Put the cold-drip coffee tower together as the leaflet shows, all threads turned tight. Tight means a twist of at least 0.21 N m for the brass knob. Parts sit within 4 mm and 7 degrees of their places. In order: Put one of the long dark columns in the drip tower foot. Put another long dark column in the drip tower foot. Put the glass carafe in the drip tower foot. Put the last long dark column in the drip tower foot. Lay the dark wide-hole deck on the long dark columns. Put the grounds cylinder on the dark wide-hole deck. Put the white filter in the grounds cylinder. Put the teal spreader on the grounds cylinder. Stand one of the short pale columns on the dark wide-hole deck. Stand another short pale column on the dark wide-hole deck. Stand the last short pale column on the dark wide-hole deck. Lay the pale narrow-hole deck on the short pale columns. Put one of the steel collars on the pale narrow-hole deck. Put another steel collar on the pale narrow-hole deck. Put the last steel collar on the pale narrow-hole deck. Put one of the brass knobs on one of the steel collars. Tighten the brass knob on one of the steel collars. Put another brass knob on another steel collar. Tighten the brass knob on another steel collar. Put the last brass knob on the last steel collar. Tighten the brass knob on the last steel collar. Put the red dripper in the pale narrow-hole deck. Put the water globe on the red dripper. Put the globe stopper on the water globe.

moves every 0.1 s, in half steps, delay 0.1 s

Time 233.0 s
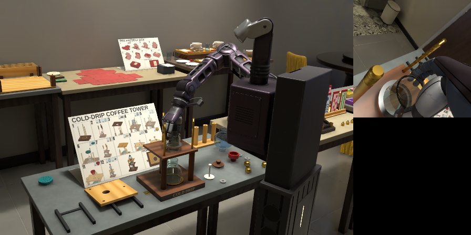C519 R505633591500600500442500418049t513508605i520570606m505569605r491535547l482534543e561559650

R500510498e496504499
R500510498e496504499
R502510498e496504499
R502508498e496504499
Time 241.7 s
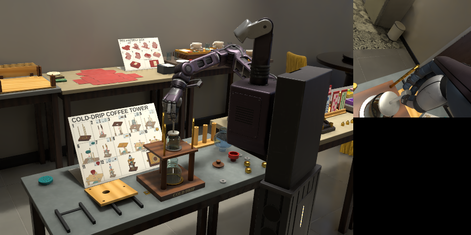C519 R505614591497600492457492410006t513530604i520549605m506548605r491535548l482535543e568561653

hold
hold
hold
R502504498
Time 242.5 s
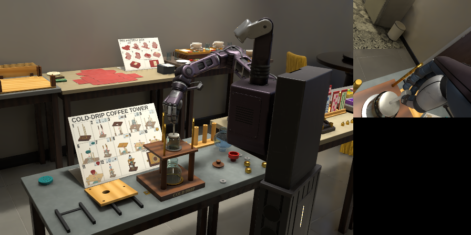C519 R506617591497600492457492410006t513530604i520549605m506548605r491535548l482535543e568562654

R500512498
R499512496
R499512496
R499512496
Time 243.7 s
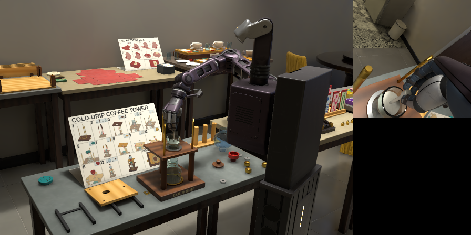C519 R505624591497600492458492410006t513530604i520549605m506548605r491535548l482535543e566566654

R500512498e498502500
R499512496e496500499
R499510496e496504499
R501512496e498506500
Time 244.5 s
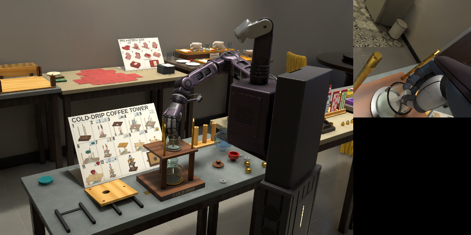C519 R505629591497600492457492410006t513530604i520549605m506548605r491535548l482535543e565568654

R500510498e498504500
R499512496e498504500
R501512496e498506500
R501512496e498506500
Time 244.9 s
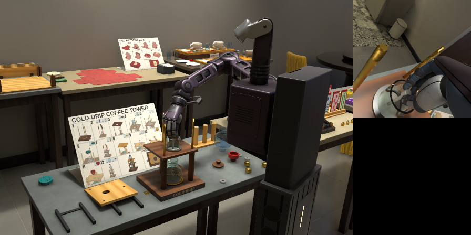C519 R505632591497600492457492410006t513530604i520549605m506548605r491535548l482535543e564569654

R500512498e498506500
R500512498e498506500
R500510498e498506500
R499506496e498504500
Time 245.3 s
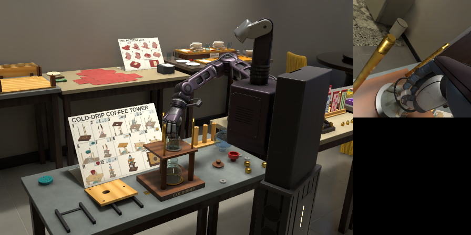C519 R505634591497600492457492410006t513530604i520549605m506548605r491535548l482535543e564570654

Re498504500
R499498496
R500498498
hold
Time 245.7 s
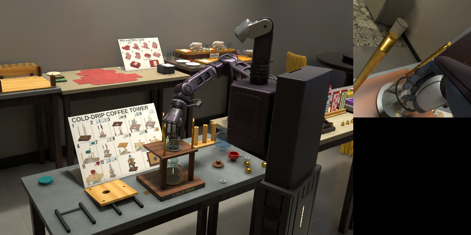C519 R505634591497600492458492410006t513529605i520548605m506548605r491535548l482535543e564571654

hold
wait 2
Rt501506499i499497499m500497499
R499500496500502500500t500501500i500499500m500499500
R499500496500504500500t500498500i500502500m500502500
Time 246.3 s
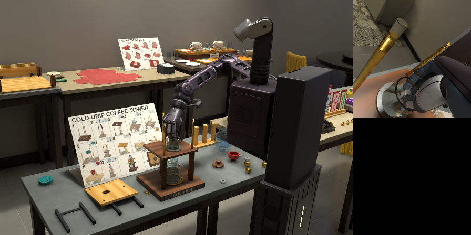C519 R505634591497600492457492410007t513529605i520548605m506548605r491535548l482535543e564571654

R500500498500504500500t500497500i500504500m500504500
R500498498500504500500t500496500i500505500m500505500
R500496498500504500500t500496500m500505500
R500484498t500496500
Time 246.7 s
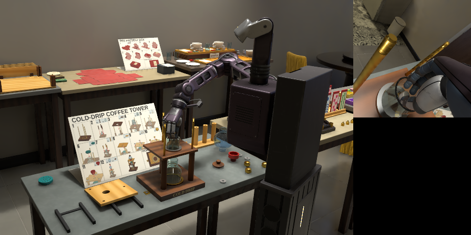C519 R505634591496600492455491411012t513527605i521553605m506551605r491535548l482535543e564570654

R502470498t500496500m500503501
R502462498t500499500r500500501l500500501
R499466496m500501500r500498503
R499480496t500501500i499500500r500499505l500498504
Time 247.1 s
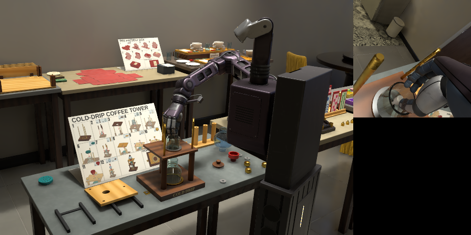C519 R506628591496600492454491412018t513523605i521554606m506555606r491535549l482535544e566567654

Rl500499503
Rr500500502
Rr500500502l501500501
Rl501500501
R500500498r500500502l500500501
R500496498t499495500i500506500m500505500r500500502l500500501
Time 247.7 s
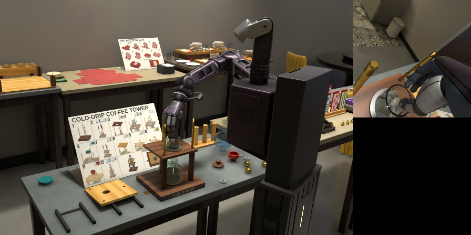C519 R506627591496600492454491412018t513524605i520554606m506555605r491534554l482533548e566567654

R498472500500502500500t499483500i500518500m500517500l500500501e508478497
R497446507500506500500t500472500i500528500m500526501l500500501
R492422526500522500500t500475500i500524500m500525500
R487416549502538498500t500484499l501500501
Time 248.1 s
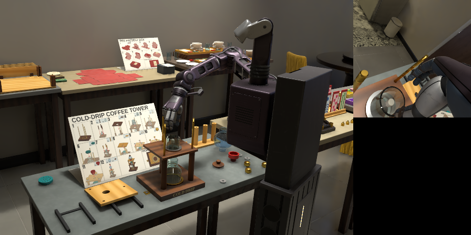C519 R505618594496600492449491415069t513499605i520581606m506579606r491534555l481533549e570561654

R482428568501552496500i500505499
R481448575499558496500e547446491
R479466577500560498500
R479476577502560498500
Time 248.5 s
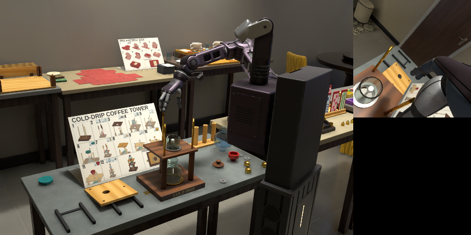C519 R502606607496600493423493436079t512493604i520584606m506586605r491534556l482533550e578553654

R477486577502560498500
R478490579502560498500
R480498579502560498500e508478488
R479502577501560496500e502498500
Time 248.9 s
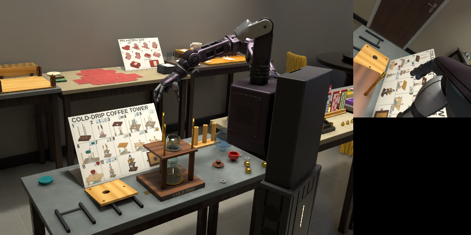C519 R497604623495600495404494473079t512493604i520584606m506586605r491534556l482533550e583545650

R479510577501560496500e496516509
R477516577502560498500e488526512
R479526575502558498500e482528511
R480532571502554498500e477528510
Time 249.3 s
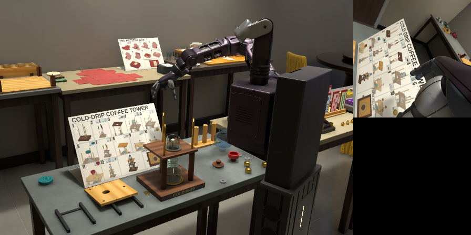C519 R493607641496600497402497520079t512493604i520584606m506586605r491534556l482533550e581548652

R485536550502540498500e479530510
R491536528502524498500e485526509
R497524509502510500500
hold
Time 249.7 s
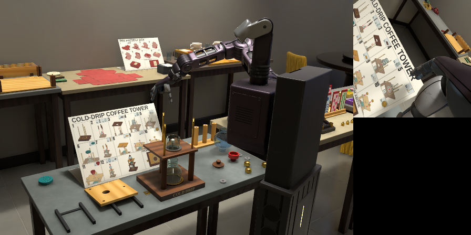C519 R491613649497600498408498539079t512493604i520584606m506586605r491534556l482533550e578552653

hold
hold
R500500498
B501502501
B503508503
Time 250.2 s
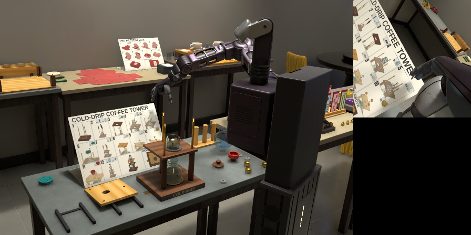C519 R491614649497600499408498539079t512493604i520584606m506586605r491534556l482533550e578553654

B507518507
B512529511
B515538515
B518546519
